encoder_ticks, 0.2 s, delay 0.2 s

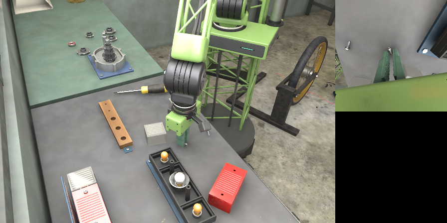R joints -10 45 105 0 30 -74, 842 130 925, 0 0 -100, 99 -12 0, 10. Torso joints 706. Base. Camera 1406 380 1566, -68 -36 -64, -47 88 0
1940,2560,3241,2046,2390,1211,10,706,0,0,2048

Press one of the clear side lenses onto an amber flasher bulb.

1942,2529,3239,2046,2422,1226,54,706,0,0,2048
